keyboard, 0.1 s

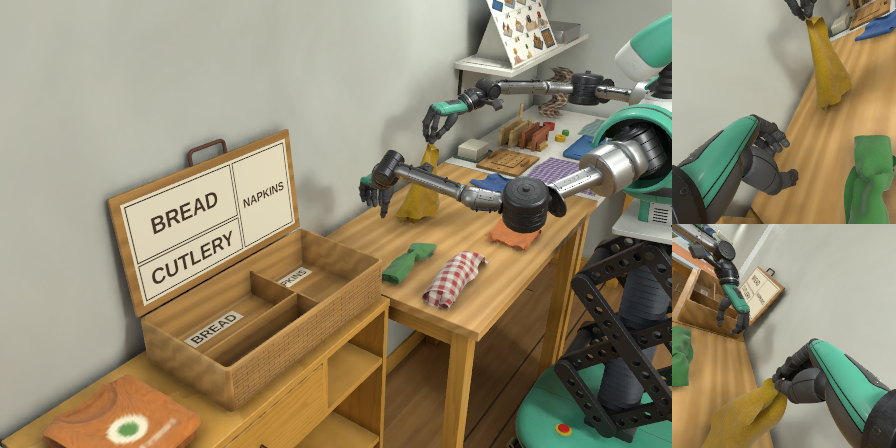R 278 650 1773, -42 90 -14, -84 -45 -30, 0, tips 16 43 124, 24 49 125, 4 50 127, -13 47 122, -28 49 109. L 118 760 1544, -2 99 17, 16 17 -97, 35, tips 15 -22 125, 21 -72 125, 4 -72 125, -12 -72 122, -28 -74 109. Base. Camera 1712, 0 46 89, 100 0 0

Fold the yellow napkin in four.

R> d6 f10 w9 L> d4 f2 w4 q1 x1
